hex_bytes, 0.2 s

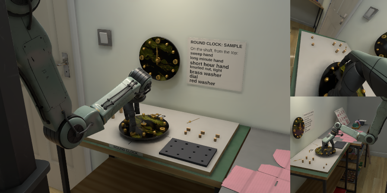R -77 598 1185, 1 100 1, -27 0 96, 62, tips 20 2 148, 20 112 150, 8 52 90, -13 48 80. Base. Camera 1517, -1 38 93, 100 2 0

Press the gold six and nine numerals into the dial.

8028178048008008009737FC80E8028057F4801800800800800800800800800800
